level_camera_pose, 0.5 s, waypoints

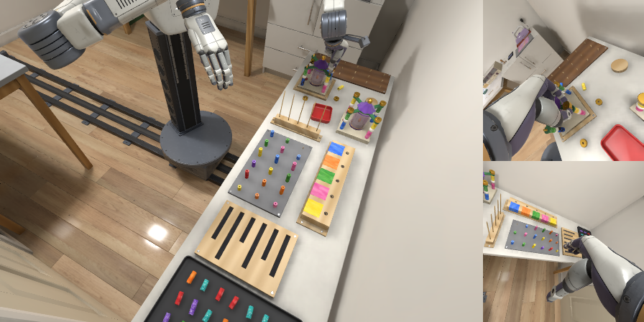R -54 428 601, 0 100 0, 61 0 -79, 96, tips 15 -12 123, 21 106 124, 4 106 125, -13 107 122, -28 104 102. L 365 581 859, 0 100 -1, -60 0 -80, 7, tips 18 -32 124, 16 -62 125, 6 -45 63, -10 -43 56, -22 -42 51. Base. Camera 1517, 3 81 58, 100 -4 0
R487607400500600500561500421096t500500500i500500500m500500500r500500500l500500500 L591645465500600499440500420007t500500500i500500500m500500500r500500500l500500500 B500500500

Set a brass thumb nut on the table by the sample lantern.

L599643461500600500403500474000t500485495i502514495 B499500500
